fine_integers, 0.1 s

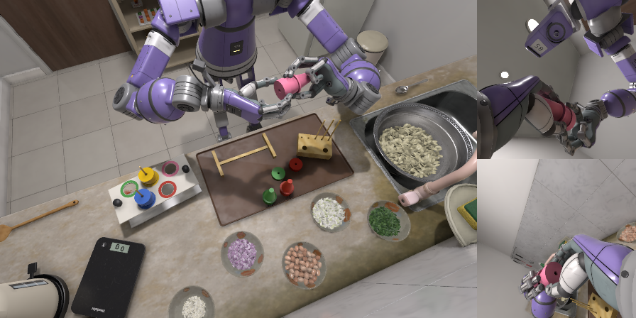R 468 -34 399, -18 98 -2, 98 17 -11, 43, tips 14 15 124, 24 72 125, 7 73 125, -10 44 56. L 459 4 398, 17 -98 7, 70 7 -71, 33, tips 15 -22 124, 24 -70 125, 7 -71 125, -10 -43 56. Base. Camera 814 -256 855, -42 13 -90, 34 94 -2
46788,-3354,39912,-11476,-12294,-9892,4277,1447,1513,12430,2360,7248,12525,675,7330,12512,-994,4362,5559,45875,362,39798,5289,16962,-17033,3324,1530,-2231,12398,2426,-7027,12501,664,-7083,12523,-991,-4316,5589,0,0,0

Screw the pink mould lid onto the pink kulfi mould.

46785,-3355,39813,-12023,-11522,-9025,2776,1847,3913,11930,2260,6148,12325,650,6126,12113,-993,4371,5562,45965,276,39793,7032,15765,-15562,1825,1761,-5130,11499,2166,-5601,12106,546,-5499,11986,-990,-4324,5592,10,-24,-1
